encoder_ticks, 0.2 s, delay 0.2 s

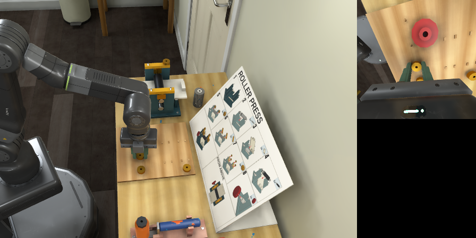R joints 30 27 83 0 71 -89, 436 -291 25, 0 1 -100, 86 -52 -1, 26. Torso joints 227. Base. Camera 198 -833 937, 37 52 -77, 85 -52 5
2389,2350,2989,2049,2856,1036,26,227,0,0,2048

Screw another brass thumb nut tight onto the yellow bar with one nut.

2388,2339,2973,2049,2884,1036,0,227,0,0,2048
